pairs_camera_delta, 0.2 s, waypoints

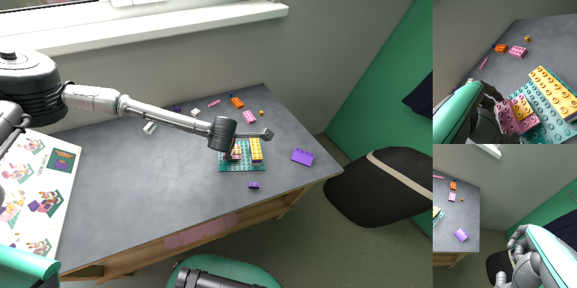R 357 -24 191, 5 61 79, 21 -78 59, 28, tips 16 17 107, 16 76 108, 7 43 74, -10 40 66, -22 40 59. L 37 15 569, 5 61 79, -1 79 -61, 38, tips 15 -11 124, 14 -83 125, 7 -45 63, -10 -43 56, -22 -42 51. Base. Head 12 40. Camera 508, -4 -61 -79

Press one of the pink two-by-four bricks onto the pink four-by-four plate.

R: position x=+0 y=-1 z=+2 rotation rx=-0.2 ry=-0.4 rz=+0.1 grip=+1 thumb thumb_x=-1 thumb_y=+0 thumb_z=+0 index index_x=+0 index_y=+0 index_z=+0 middle middle_x=+0 middle_y=+0 middle_z=-2 ring ring_x=+0 ring_y=+0 ring_z=+0 little little_x=+0 little_y=+0 little_z=+0 | L: position x=+1 y=+10 z=+13 rotation rx=-0.3 ry=-0.6 rz=-0.2 grip=-15 thumb thumb_x=+2 thumb_y=-26 thumb_z=-4 index index_x=+3 index_y=+25 index_z=-3 middle middle_x=+0 middle_y=+0 middle_z=+0 ring ring_x=+0 ring_y=+0 ring_z=+0 little little_x=+1 little_y=+1 little_z=+1 | base forward=-1 left=+0 turn_left=+0.1
